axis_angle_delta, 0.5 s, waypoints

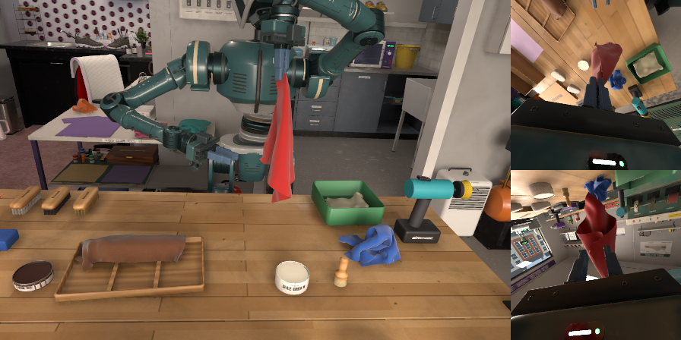R 416 -80 199, 47 88 -9, -88 47 -1, 30. L 474 38 451, 20 0 -98, -63 76 -13, 2. Base. Camera 1352 -60 604, -90 5 -43, 3 100 6

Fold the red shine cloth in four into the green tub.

right position: -0.2 0.9 -1.1; rotation: 0.72 -0.35 -0.60 2.9
left position: 0.3 -0.1 0.2; rotation: -0.23 0.01 0.97 11.2; gripper: 0.0
base: 0.0 0.0 0.0
